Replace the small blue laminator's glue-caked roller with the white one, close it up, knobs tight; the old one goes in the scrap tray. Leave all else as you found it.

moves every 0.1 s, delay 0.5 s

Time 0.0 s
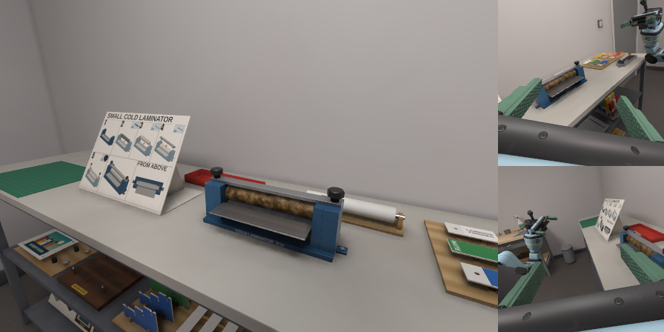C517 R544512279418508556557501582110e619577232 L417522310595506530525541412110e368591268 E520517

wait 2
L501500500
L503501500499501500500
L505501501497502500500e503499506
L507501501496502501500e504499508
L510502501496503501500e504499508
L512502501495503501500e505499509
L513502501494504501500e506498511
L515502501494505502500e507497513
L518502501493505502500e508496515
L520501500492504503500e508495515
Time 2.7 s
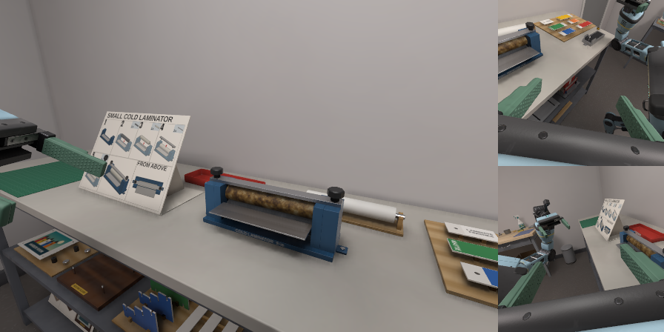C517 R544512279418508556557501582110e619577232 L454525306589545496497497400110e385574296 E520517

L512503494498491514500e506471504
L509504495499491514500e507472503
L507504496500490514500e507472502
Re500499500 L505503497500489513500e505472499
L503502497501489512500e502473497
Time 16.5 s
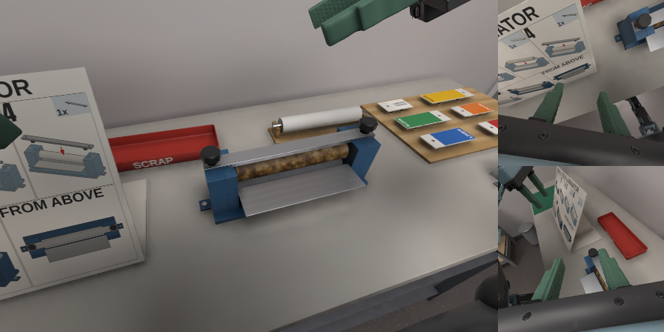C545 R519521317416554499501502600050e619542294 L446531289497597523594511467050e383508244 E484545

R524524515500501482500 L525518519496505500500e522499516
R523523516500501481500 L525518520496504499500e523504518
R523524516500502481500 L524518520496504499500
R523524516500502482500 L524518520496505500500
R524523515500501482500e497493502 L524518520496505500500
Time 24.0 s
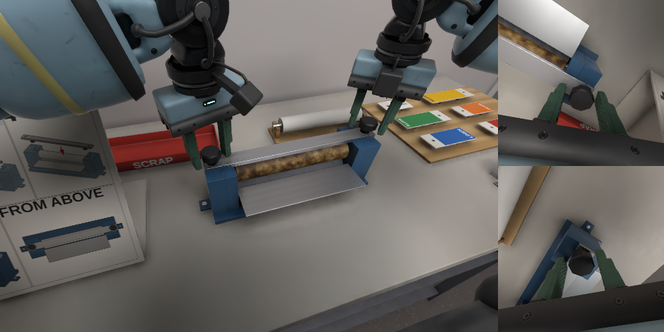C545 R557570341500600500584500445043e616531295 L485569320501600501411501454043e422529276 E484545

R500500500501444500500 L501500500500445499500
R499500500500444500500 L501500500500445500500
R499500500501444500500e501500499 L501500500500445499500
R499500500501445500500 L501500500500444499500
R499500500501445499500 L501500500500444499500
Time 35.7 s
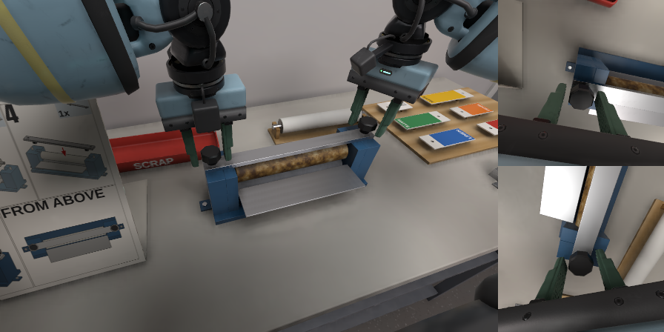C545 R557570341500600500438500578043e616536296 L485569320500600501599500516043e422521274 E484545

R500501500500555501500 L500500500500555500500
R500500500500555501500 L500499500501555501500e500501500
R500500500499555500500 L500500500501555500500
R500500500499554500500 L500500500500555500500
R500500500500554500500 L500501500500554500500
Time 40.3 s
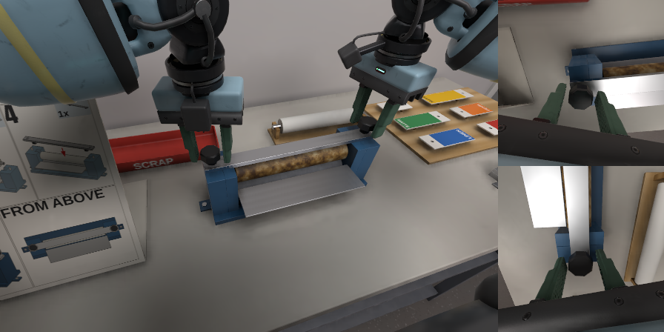C545 R557570341500600500465500594043e616535296 L485568320501600501599500485043e422522275 E484545

R500500500500555501500 L500500500500555500500
R500500500500556501500e501495498 L500500500501556500500
R500500500499555500500 L500500500501555500500
R500499500499555500500 L500500500500554501500
R500500500500555501500 L500500500500555501500
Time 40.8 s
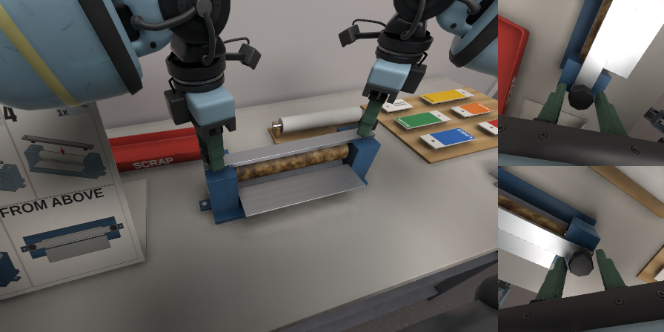C545 R557570341500600500563500577043e616534296 L485568320500600501536501407043e422525275 E484545

R500501500500555501500 L500500500500556500500
R500500500500551500500 L500500500500551500500
R500499500500532500500 L500500500500531500500
R500500500500507500479e500495499 L500500500500507500479
R500500500500478500500 L500500500500479500500
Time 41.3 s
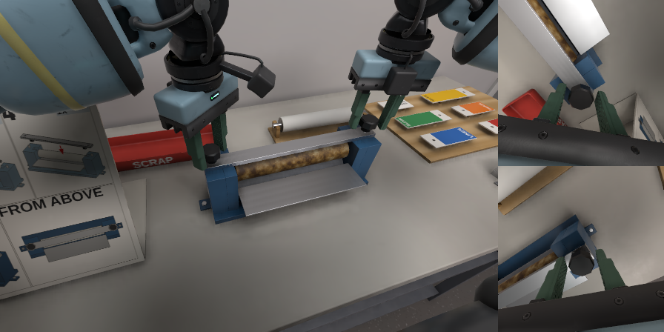C545 R557569341500600500599500484043e616532295 L485567320500600501438501422043e422528276 E484545

R500499500500456500500 L500500500500456500500
R500499500500446499500 L500500500500446500500e500494499
R500499500501445499500 L500500500500445500500
R500499500501445499500 L500500500500445499500
R500499500500445499500 L501500500500445499500
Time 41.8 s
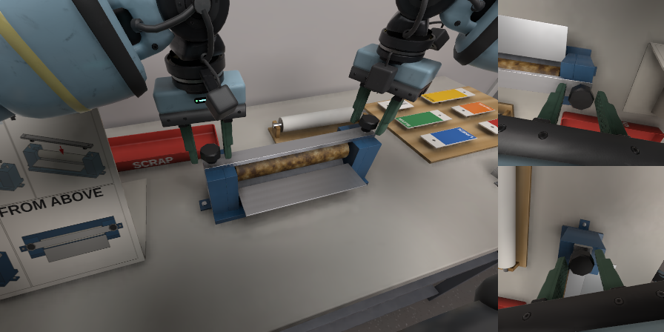C545 R557569341499600500565501424041e616531295 L485567320500600501402501480043e422530276 E484545

R500499500501445499500 L501500500499445499500
R500499500501445499500e500500500 L501500500500445499500
R500499500501445499500 L501500500500445499500
R499500500501445499500 L500500500500445499500
R499500500501445499500 L501500500500445499500e500492498
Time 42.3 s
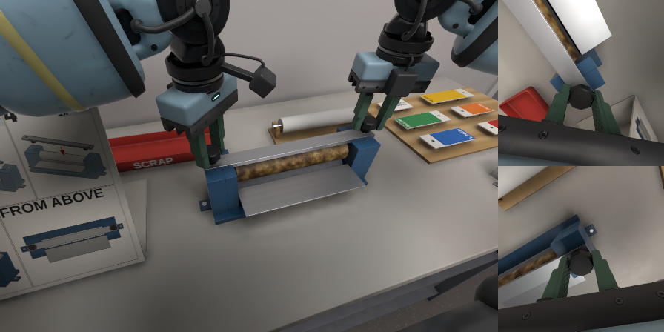C545 R557570341499600500599501510032e616533295 L484568320500600501460501408032e422528276 E484545

R499499500501445499500e499498500 L501500500499445499500
R500499500502445499500 L501500500500445499500
R499500500502445500500 L501500500500445499500
R499500500501444500500 L501500500500445499500
R499500500501444500500 L501500500500445499500
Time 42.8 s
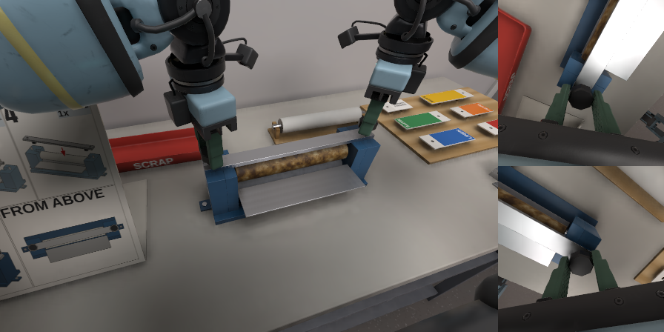C545 R557570341499600499541501591032e616535296 L484568320500600501559501420032e422526276 E484545

R499500500501445500500e501500499 L501500500500445499500
R499500500501449500500 L501500500500448499500
R499500500501468501500 L501500500500468499500
R499500500501488501500 L501500500500489499500
hold
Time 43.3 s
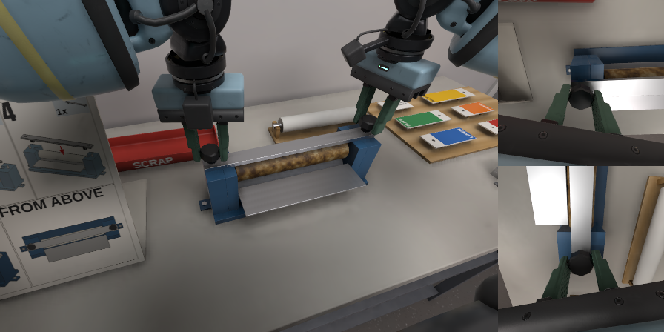C545 R558569341500600499442501581032e615535296 L485567320499600501599501511032e422521274 E484545

hold
R499500500501524501511 L500500500500524499511
R499500500501547501500 L500500500500547499500
R500500500500555501500e502496497 L500500500501555499500
R501500500500555501500 L500500500501556499500
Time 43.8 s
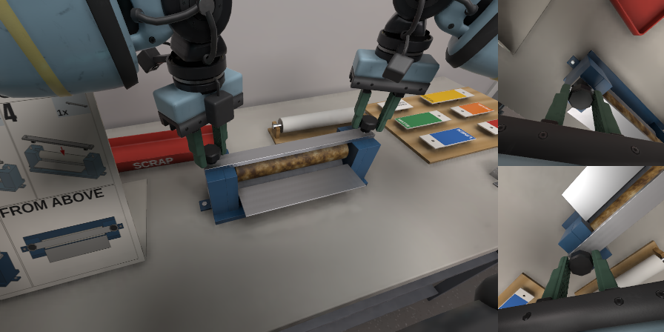C545 R558569341500600499403501524032e615536296 L485568320499600501568500573032e423519274 E484545

R501499500500555500500 L500500500500555500500
R500500500500555501500 L500500500500554501500
R500500500500555501500 L500500500500555500500e500504501
R500500500499555500500 L500500500500555500500
R499500500499555500500e500495499 L500500500501555500500
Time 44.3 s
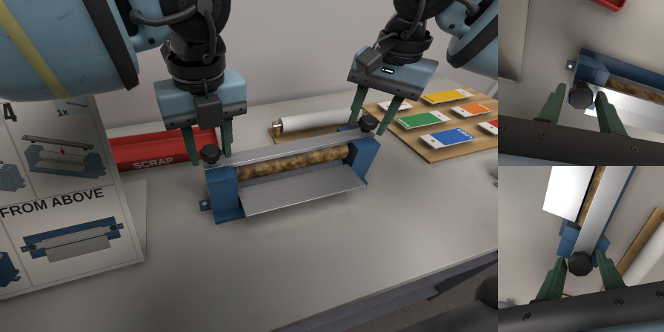C545 R557569341500600500430500572043e615535296 L485568320500600501597500526043e422521274 E484545

R500500500500555501500 L500500500501555500500
R500500500500555501500 L500500500500555500500
R500500500500555500500 L500500500500555500500
R500500500499555500500 L500500500500555500500
R500500500499555500500e500495499 L500501500500555501500
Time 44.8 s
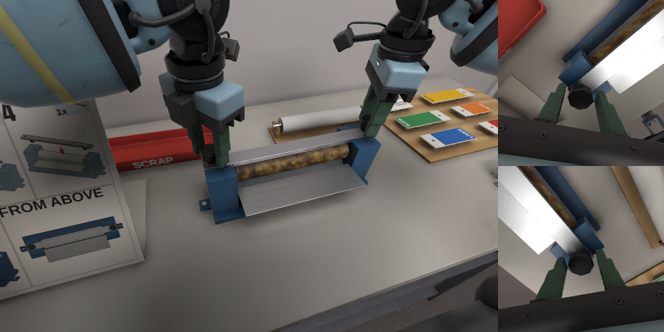C545 R557569341500600500527500596043e616534296 L485567320500600501571500429043e422524275 E484545

R500500500500554500500 L500500500501555501500
R500500500500554500500 L500500500501555500500
R500500500500555501500 L500500500500554500500
R500500501500552501500 L500500500500551500500
R500500500500532500500 L500500500500532500500e499498499
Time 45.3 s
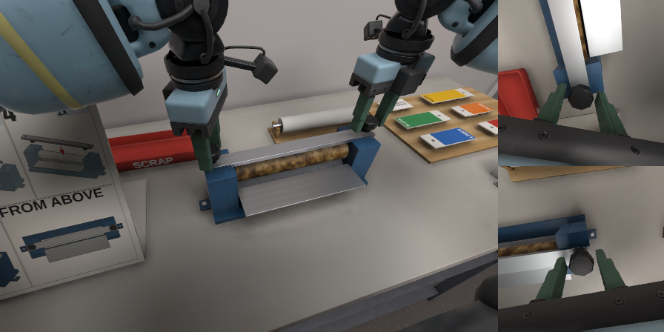C545 R557569341500600500597500525043e616533295 L485568320501600501474501403043e422528276 E484545

R500500500500507500479 L500501500500507500479
R500500500500478500500 L500500500500478500500
R500501500500456500500e500500500 L500501500499456500500
R500500501500447499500 L500500500499447500500
R500500501500445499500 L500500500500445500500
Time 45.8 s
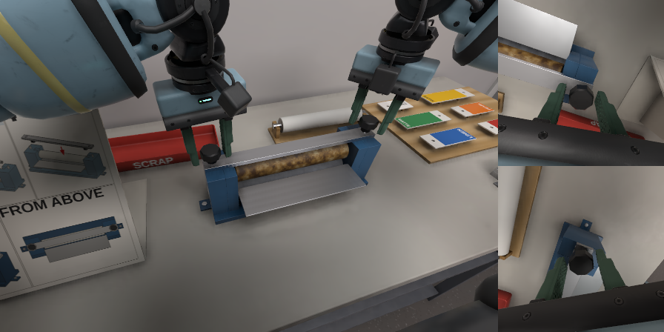C545 R557569341499600500572501431043e616532295 L485568320501600501404501471043e422530277 E484545

R500500501501445500500 L500500500500445500500
R500500501501445500500e500501500 L500500500499445500500
R500500501501445499500 L500500500499445500500
R499500501501445499500 L500500500499445499500
R499500501501445500500 L500500500499445499500
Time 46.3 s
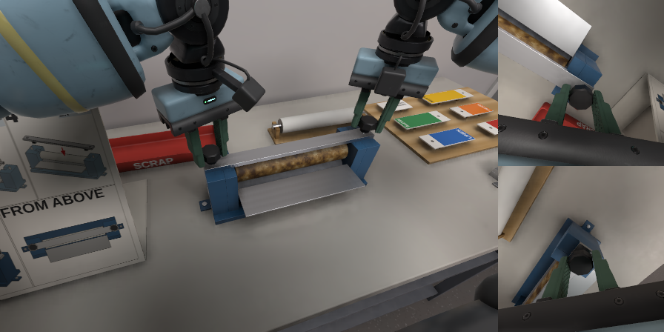C545 R557570341500600500595500469032e616533295 L485568320500600501426501432032e422529276 E484545

R499500501501444500500e500501500 L500500500499444499500
R499500501502444500500 L500500500499445499500
R499500500502445500500 L500500500499445499500
R499500500502445500500e500501500 L500500500499445499500
R499500500502444500500 L500500500500445499500
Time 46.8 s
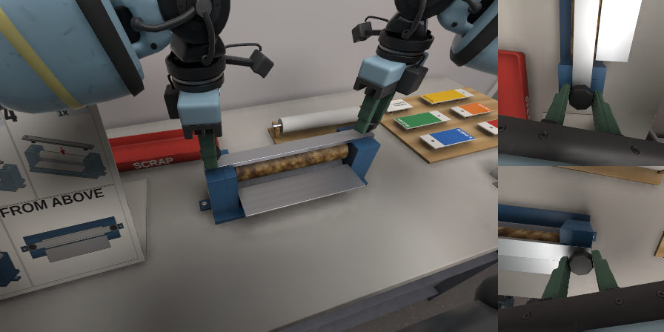C545 R557569341499600499575501566032e616534296 L485568320500600501521501402032e422526276 E484545

R499500500502445500500 L500500500500445499500
R499500500502445500500e501500499 L501500500500445498500e499491497
R499500500502445500500 L501500500500445498500
R499500500501449500500 L501500500500449499500
R499500500501468501500 L501500500500468499500
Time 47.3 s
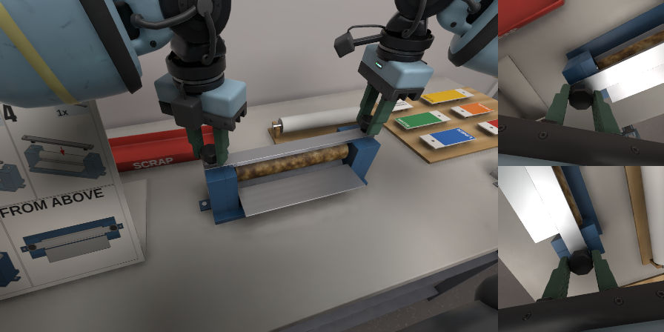C545 R558569341499600499490501600032e615535296 L484568320499600501592501460032e422524275 E484545

R499500500501489501500
hold
L501500500501500499500
hold
hold
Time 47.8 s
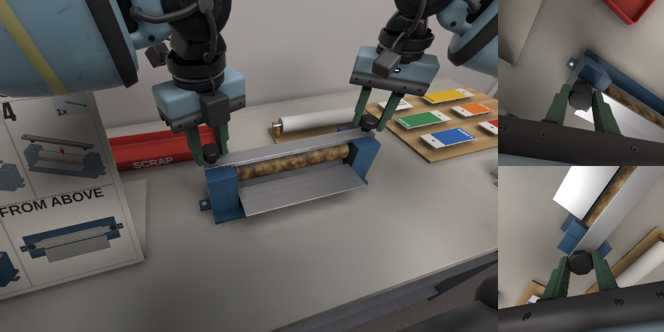C545 R558569341500600500406500534032e615535296 L485567320499600501575500566032e423519274 E484545

R499500500500523501511 L501500500500524499511
R499500500500546501500e502498498 L501500500500547499500
R500500500500555501500 L500500500501555499500
R501500500500556501500 L499500500501555499500
R501501500500555500500e502498498 L499501500501555500500
R500500500500555500500 L500500500501555500500
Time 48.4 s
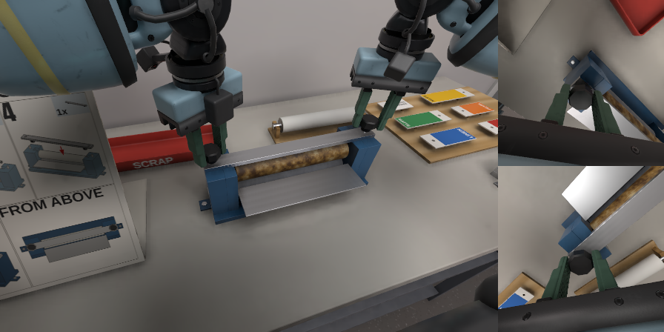C545 R558569341500600500403500524032e615536296 L485567320499600501568500573032e423519274 E484545

R500500500500555501500 L500500500501555500500
R500501500499554501500 L500501500500555501500
R500500500499554501500e501496498 L500500500500555501500
R500500500500555500500 L500500500500555500500
R500499500500556500500 L500500500500555500500
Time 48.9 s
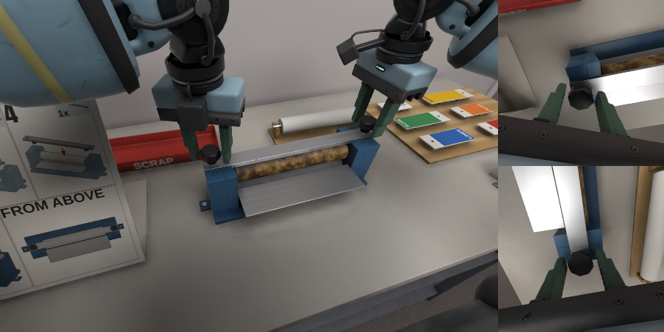C545 R557570341500600500475500597043e616536296 L485568320500600501597500474043e422523275 E484545

R499499500500555501500 L500500500501554500500
R500500500499555501500e500496499 L500500500501555500500
R500500500499555500500 L500500500500555500500e501502501
R500500500500555500500 L500500500500555501500
R500500500500554500500 L500500500500555500500
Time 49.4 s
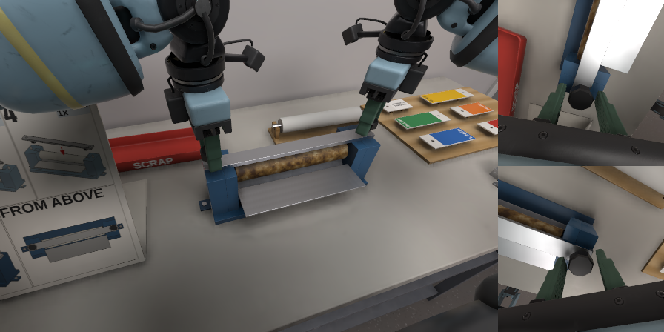C545 R557569341500600500571500570043e616534296 L485568320500600501526501404043e422527276 E484545

R501501500499555501500 L500501500500555500500
R500500500500552501500 L500500501500551500500
R500500500500531500500 L501500500500531500500
R500500500500507500479 L500500500500507500479
R500501500500479500500 L500500500500479500500
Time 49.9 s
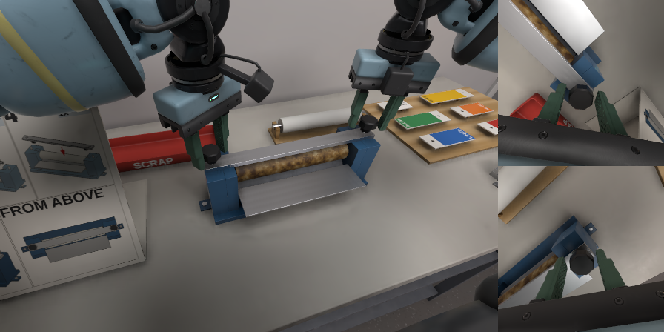C545 R557569341500600500596500474043e616532295 L485568320500600501430501429043e422528276 E484545

R500501500500456499500e501500499 L500500500500456500500
R500501500500446499500 L500500500500446500500
R500501500501445499500 L500500500500445500500
R500501500501445499500 L500500500500445500500e500494499
R500501500500445499500 L500500500500445500500
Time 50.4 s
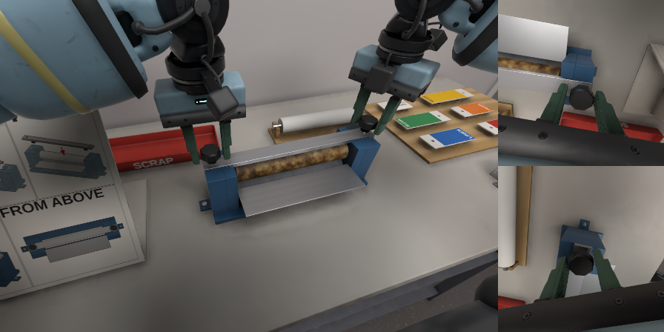C545 R557569341499600500570501428033e616532295 L485568320501600501403501474034e422530277 E484545

R500501500500445499500 L500500500499446500500
R500501500501445499500e500501500 L501500500499445499500
R500501500501445499500 L501500500500445499500
R500501500501445499500 L500500500499446499500
R499501500501445499500e500500500 L500500500499445499500e500491498
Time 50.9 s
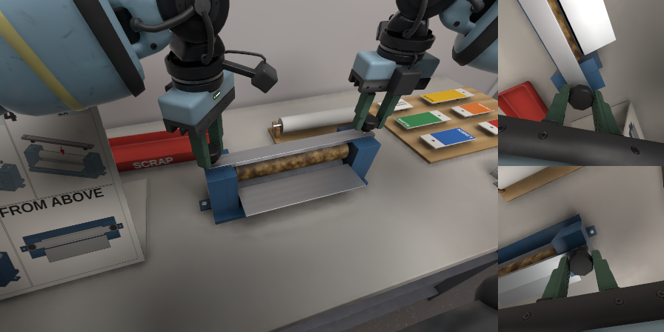C545 R557569341499600500598501521032e616533295 L485568320500600501471501404032e422528276 E484545

R500501500501445499500 L500500500499445499500
R500501500500445500500 L500500500500445500500
R500501500500445500500 L500500500500445500500
R500501500501445499500 L501500500500445500500
R500501500501445499500e499498500 L500500500499445500500
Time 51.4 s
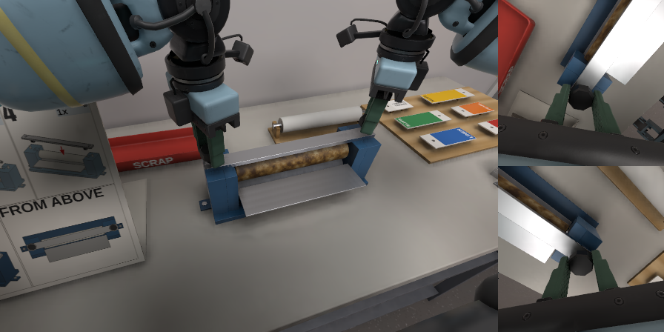C545 R557569341499600500531500595032e616534296 L485568320500600501567501426032e422526276 E484545

R500501500500445499500 L500500500499445500500
R500500500500449500500 L500499500500449500500
R500499500500468500500 L500498500500468500500
R500497500 L500496500
hold
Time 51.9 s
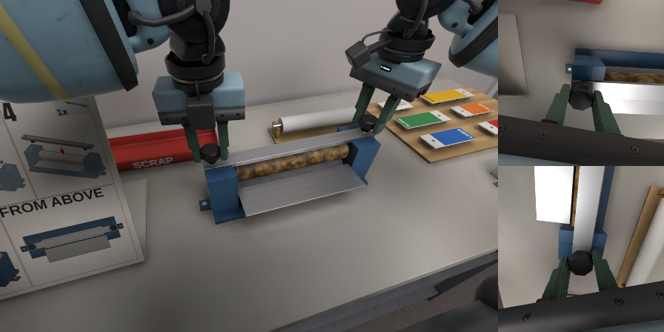C545 R557569341500600500433500575032e616536296 L485568320500600501598500522032e422522275 E484545

R500498500500500500500 L500499500500500500500
hold
hold
R500494500500503500500 L500493500500504500500
R500488499500506500500 L501487499500508500500
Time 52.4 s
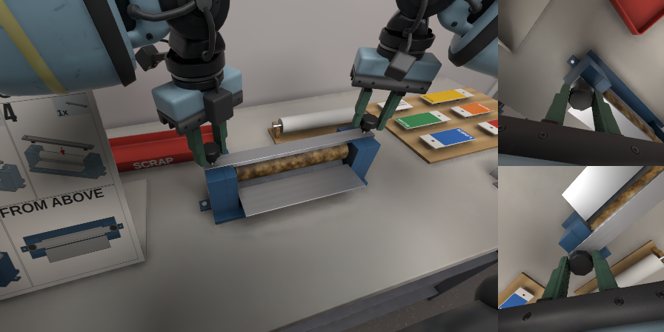C545 R557568341500600500403500524032e615536296 L485567320500600501569499573032e423519274 E484545

R502487493500510500500 L502487493500512500500
R505490485500513500500 L504490485500515500500
R507495477500515500500 L507496478500517500500
R508501472500516500500 L509501473500518500500
R509506470499516500500 L508505471500518500500
R509508471499516500500 L508507472500518500500
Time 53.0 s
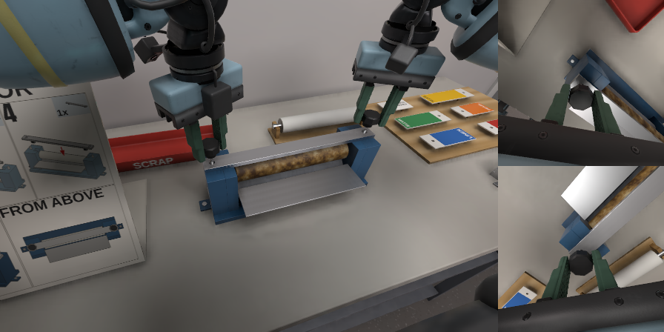C545 R557566341500600500404500528032e615534296 L485564320500600501573500569032e423518273 E484545

R508511474499515500500 L508510475500518500500
R507515476500515500500 L507514477499518500500
R506519479500515500500 L506517480499518500500
R506521481499516500500 L506519482500518500500
R505524484499516501500 L505522483500518500500
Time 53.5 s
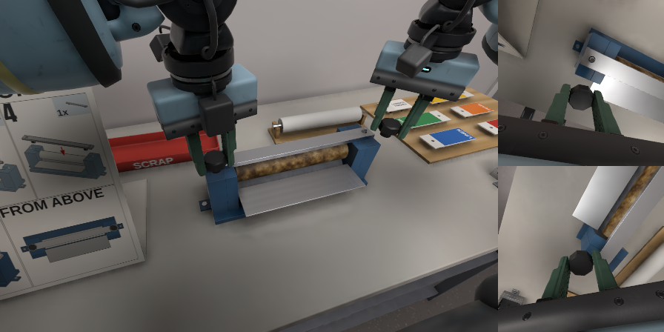C545 R561564328500600500416500554032e622535290 L488563308500600501591499542032e419517272 E484545

R505527485500515501500 L505525485500517500500
R505529486500515500500 L504527487500517500500
R504529487500516500500 L504527487500518500500
R503527488500514500500 L504527487500517500500
R503524489500512500500 L504526488500516500500
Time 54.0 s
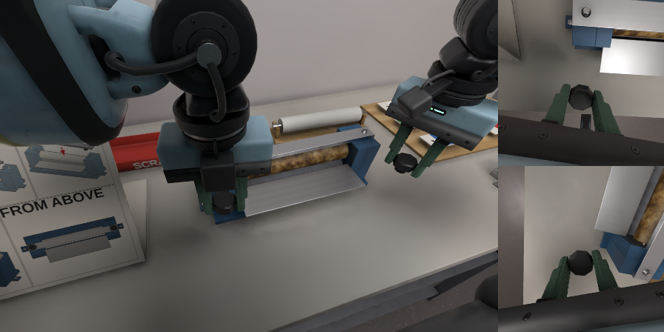C545 R564572316500600500433500574032e630539282 L492570297500600501599500512032e418521273 E484545

R502519493500508500500 L503522491500513500500
R502515496500505500500 L502519494500509500500
R501512498 L501516496500505500500e501505501
R500511499500501500500e502499499 L500513498500503500500
R500511499 L500511500
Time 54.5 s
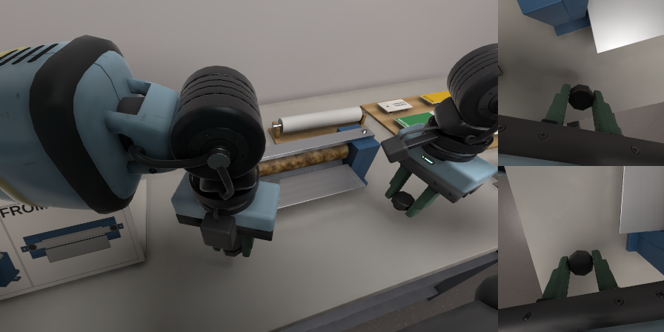C545 R567587308500600500458500591032e635543274 L494584289500600501598500478032e417530275 E484545

R500509500 L500511500
R500506500 L500507500
hold
hold
R500500501 L500500501
